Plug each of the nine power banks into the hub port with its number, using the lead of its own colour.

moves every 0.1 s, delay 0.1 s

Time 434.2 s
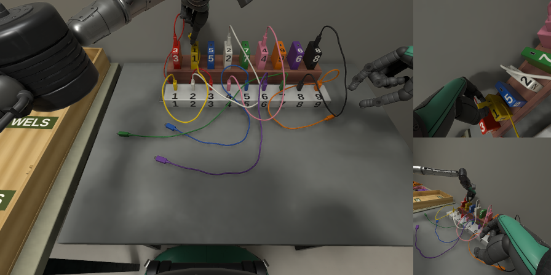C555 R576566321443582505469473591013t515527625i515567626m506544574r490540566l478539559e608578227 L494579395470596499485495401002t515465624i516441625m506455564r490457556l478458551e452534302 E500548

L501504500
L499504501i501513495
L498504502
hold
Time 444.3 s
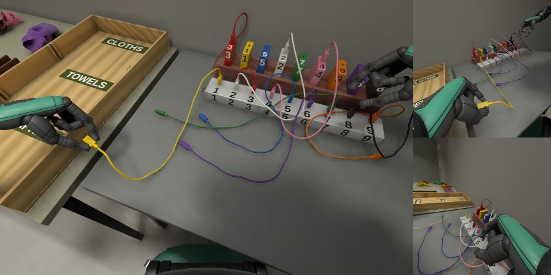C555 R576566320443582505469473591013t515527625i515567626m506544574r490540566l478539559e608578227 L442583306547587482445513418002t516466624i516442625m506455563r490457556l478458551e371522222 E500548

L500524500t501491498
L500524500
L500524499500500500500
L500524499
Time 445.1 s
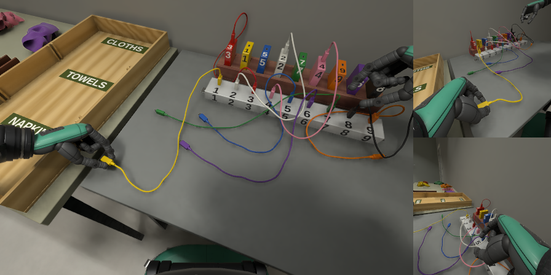C555 R576566320443582505469473591013t515527625i515567626m506544574r490540566l478539559e608578227 L442604306547586482445513418002t518465624i516441625m506455563r490457556l478458551e370527229 E500548

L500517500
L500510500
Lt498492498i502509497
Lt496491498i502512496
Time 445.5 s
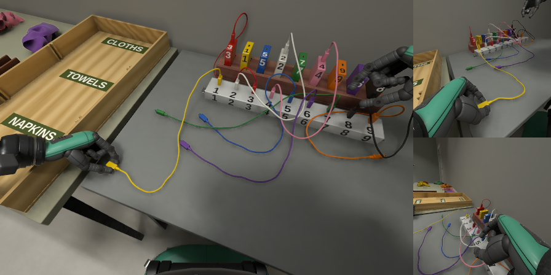C555 R576566321443582505469473591013t515527625i515567626m506544574r490540566l478539559e608578227 L442610307547587482445513418001t520464624i516440625m506455563r490457556l478458551e370530232 E500548

Lt495490497i502514495
L500500501t496488496i503516494
Li503516494
Lt496488496
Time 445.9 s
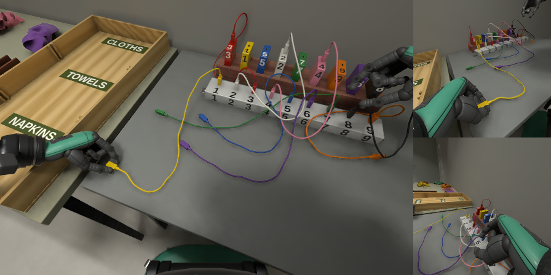C555 R576566321443582505469473591013t515527625i515567626m506544574r490540566l478539559e608578227 L442610306547587482445512418001t519464624i516440625m506455563r490457556l478458551e370530232 E500548

hold
L500500500500500500500
hold
hold
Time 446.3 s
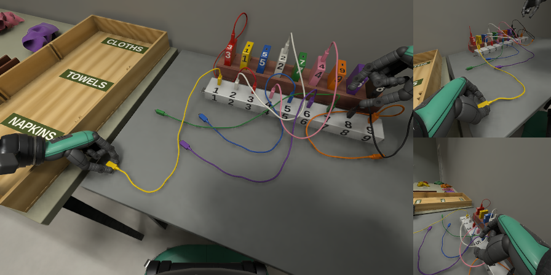C555 R576566321443582505469473591013t515527625i515567626m506544574r490540566l478539559e608578227 L442610306547587482445512417001t519464624i516441625m506455563r490457556l478458551e370530232 E500548

hold
Lt495488496i502515495
Lt498494499i501507498
Lt500501500i501500500
Li500499500
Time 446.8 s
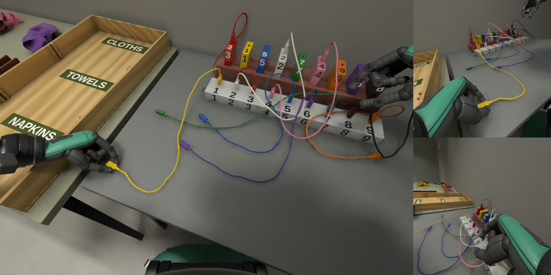C555 R576566321443582505469473591013t515527625i515567626m506544574r490540566l478539559e608578227 L442610306547586482445512417001t518464624i516440625m506455563r490457556l478458551e370530232 E500548

Lt500502500i500499500
Lt499503500i499499499
Lt499505500i500498499
Lt497513500i499491499m500500502r500500503l500500502
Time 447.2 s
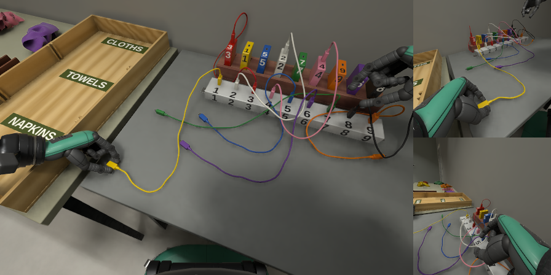C555 R576566320443582505469473591013t515527625i515567626m506544574r490540566l478539559e608578227 L442610306547587482445512417004t519465624i516438626m506455563r490457556l478458551e370530232 E500548

Lt496515500i499491500m500501507r500502506l501502505
Lt495516501m500501509r500504505l500502503
Lt495513501m500501507r500502505l501502505
Lt494511501m500500505r500500503l500500503
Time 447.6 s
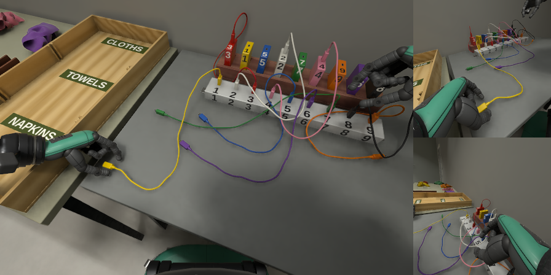C555 R576566321443582505469473591013t515527625i515567626m506544574r490540566l478539559e608578227 L442610307547587482445512417018t518476623i515429625m506457570r490460562l478460555e370530232 E500548

Lm500500502r500499503
Lt494509501m500500502r500500502l500500502
hold
Lt493508501r500501501
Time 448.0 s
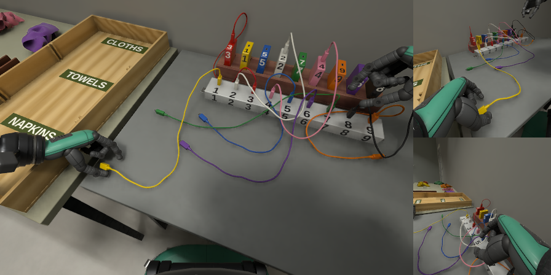C555 R576566321443582505469473591013t515527625i515567626m506544574r490540566l478539559e608578227 L442609307547586482445512417021t517478624i515428625m506457573r490459565l478460558e370529232 E500548

hold
L499500499
L499495498t492507500
L499487498
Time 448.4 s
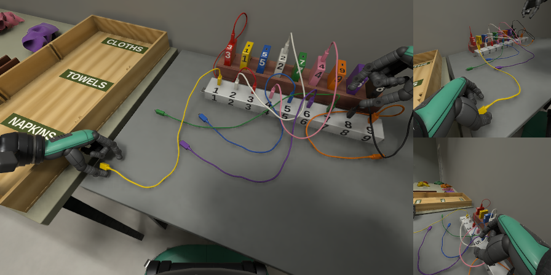C555 R576566321443582505469473591013t515527625i515567626m506544574r490540566l478539559e608578227 L442609307547586482445512417022t516479624i515428625m506457574r490460566l478460559e370529232 E500548

L500478499t497502500
L501476500t504495500
L501479500t505493500
L500486500t505494500
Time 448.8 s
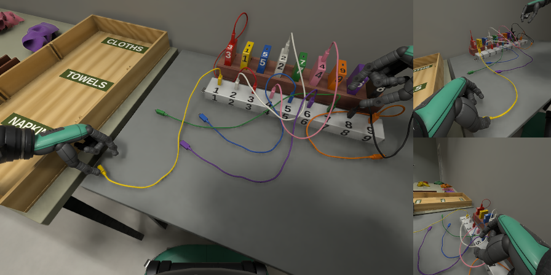C555 R576565321443582505469473591013t515527625i515567626m506544574r490540566l478539559e608578227 L442601306547587482445513417025t511483625i515428625m506457574r490460566l478460559e370526228 E500548

hold
hold
hold
hold
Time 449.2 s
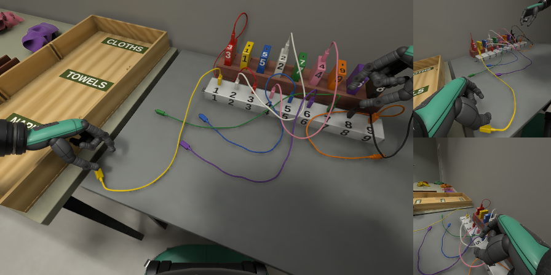C555 R576566320443582505469473591013t515527625i515567626m506544574r490540566l478539559e608578227 L442598306547587482445513418021t515478625i515428625m506457574r490460566l478460559e370526227 E500548

hold
L500493500t500497500i500502501
L500485500t500495500i500504501
L500472500i500505500
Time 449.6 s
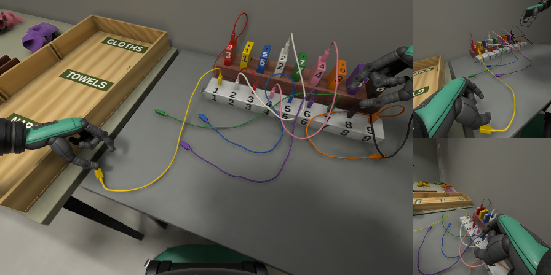C555 R576566320443582505469473591013t515527625i515567626m506544574r490540566l478539559e608578226 L442596306547586482445513418018t515476625i515429626m506457574r490460566l478460559e371525226 E500548

L499462502t500496499i500505499
L496457508501498499500t500490498i501510498m500500498r500500498l501500499
L492458516503497497500t500498499i500503499m500499500r499500500l501500500
L486464526504495495500t501494499i501507499m500500499r500500499l500500499
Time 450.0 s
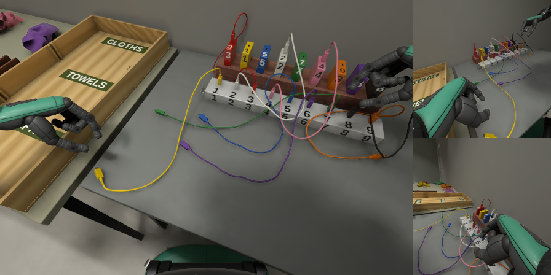C555 R576566321443582505469473591013t515527625i515567626m506544574r490540566l478539559e608578227 L441581308548586484446514417007t515469623i516437625m507457573r490460565l479460559e371522223 E500548

L483470533505494495500t500505501i499496501m500500502r500500501l500500501
L482476535505493494500t500504501
L483480533505494494500
L486485526504495496500
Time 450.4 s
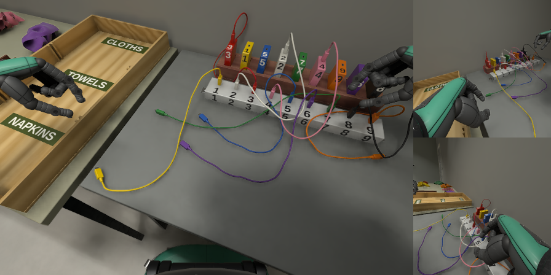C555 R576566320443582505469473591013t515527625i515567626m506544574r490540566l478539559e608578226 L434568324556582495456525414011t515472624i515435625m507457575r490460566l479461559e371524226 E500548

L492490517503497498500i500499500
L496495507502498499500
hold
L500500500
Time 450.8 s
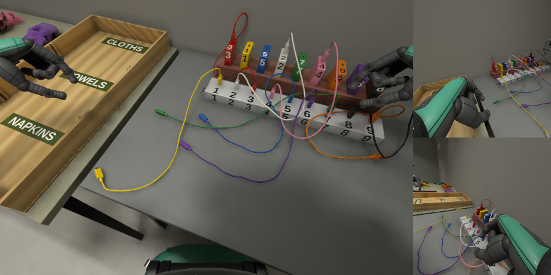C555 R576566320443582505469473591013t515527625i515567626m506544574r490540566l478539559e608578226 L431565328558581499459528413012t515473624i515434625m507457575r490460566l479461559e370525228 E500548

hold
B500499499
B499494492
B497484478
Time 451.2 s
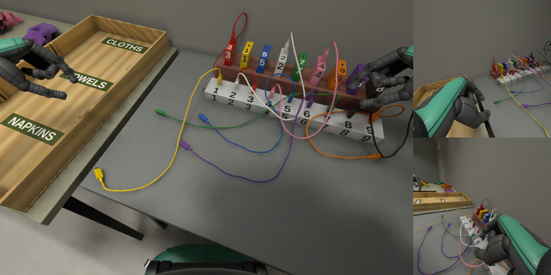C555 R576565320443582505469473591013t515527625i515567626m506544574r490540566l478539559e608578227 L431566329558581499460528413012t515473624i515434625m507457575r490460566l479461559e371525228 E500548

B494471463
B491461450
B489454441
B488451435
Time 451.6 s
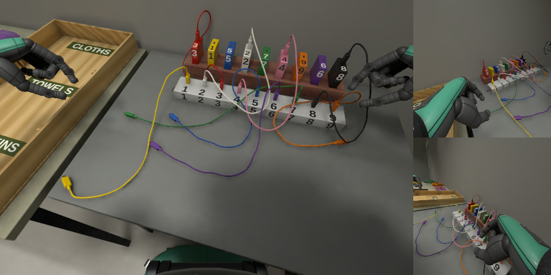C556 R576566320443582504469473591013t515527625i515567626m506544574r490540566l478539559e608578226 L431566328558581499459528413012t515473624i515434625m507457575r490460566l479461559e370525227 E500548

B489451435
B489455440
B491462450
B493471462
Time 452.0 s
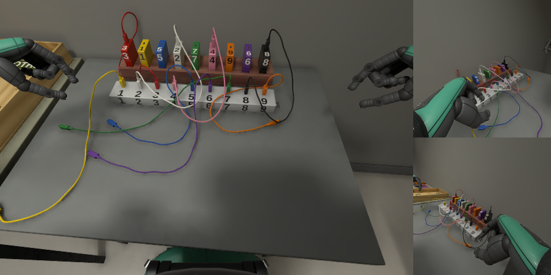C556 R576566320442582505469473591013t515527625i515567626m506544574r490540566l478539559e607578226 L431565328558582499459528413012t515473624i515434625m507457575r490460566l479461559e370525228 E500548

B497483476
hold
hold
hold
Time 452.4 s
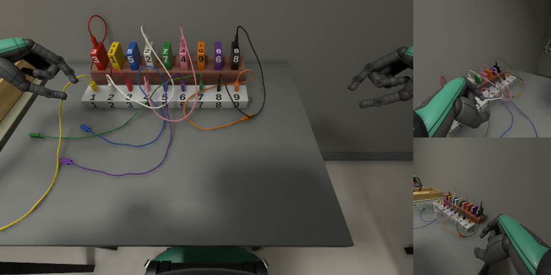C555 R576566320443582505469473591013t515527625i515567626m506544574r490540566l478539559e608579226 L431566328558581499459528413012t515473624i515434625m507457575r490460566l479461559e370525228 E500548

hold
hold
hold
hold
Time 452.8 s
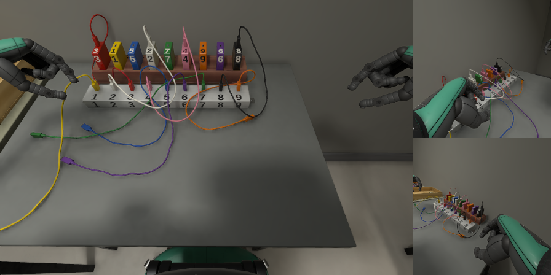C555 R576566321443582505469473591013t515527625i515567626m506544574r490540566l478539559e608578227 L431566329558581499459528413012t515473624i515434625m507457575r490460566l479461559e370525228 E500548

hold
hold
hold
hold
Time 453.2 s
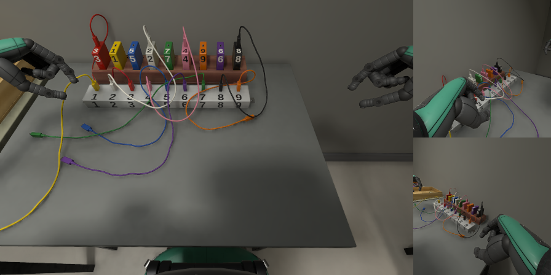C555 R576566320443582505469473591013t515527625i515567626m506544574r490540566l478539559e608578227 L431566328558581499459528413012t515473624i515434625m507457575r490460566l479461559e371525228 E500548

R500496500e499497500 L500496500e500496500
R500488499e499491500 L500488499e500488499
R500480499501500500500e499483500 L500480499501500500500e500479499
R500475499e500478501 L500474499e500476499
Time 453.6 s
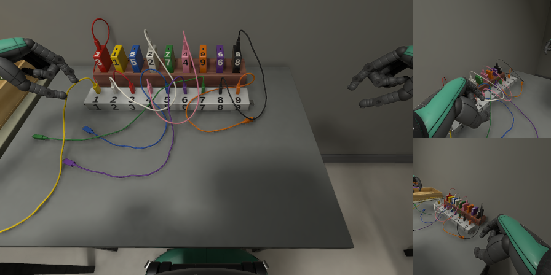C555 R576565321443582505469473591013t515527625i515567626m506544574r490540566l478539559e608580228 L432565329558581499460528413012t515473624i515434625m507457575r490460566l479461559e371526228 E500548

R500473499e500476501 L500473499e500477499
R500476500e500476500 L500475500e500479500
R500478500e499477500 L500478500e500479500
R500480500e499478499 L500480500e500479501
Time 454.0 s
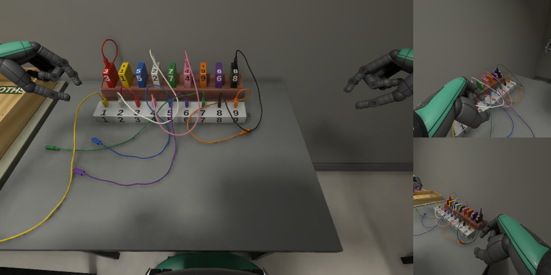C552 R576565326443582505469472591013t515527625i515567626m506544574r490540566l478539559e608580233 L432565334558581500460529413012t515473624i515434625m507457575r490460566l479461559e370526233 E500548

R500480500e499478499 L500481500e500480501
R500480500e499478499 L500480500e500480501
R500479500e499477500 L500479501e500480501
R500483500e498478498 L500483501e500481502
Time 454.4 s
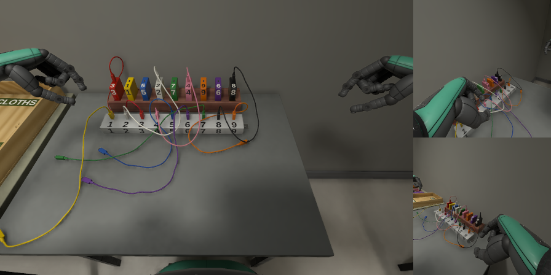C551 R576566329442582505469472591013t515527625i515567626m506544574r490540566l478539559e608581235 L432566337558581500460529413012t515473624i515434625m507457575r490460566l479461559e370528236 E500548

R500490501e497483497 L500490501499500500500e500484502
R500497501499500500500e498492499
hold
hold
